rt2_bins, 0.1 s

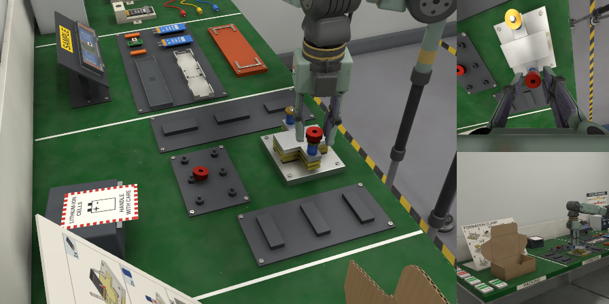R 558 335 96, 0 0 -100, -99 10 0, 37. Base. Camera 758 946 589, -6 -76 -65, -99 11 -3

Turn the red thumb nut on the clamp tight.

0 128 128 128 128 128 128 211 128 128 128
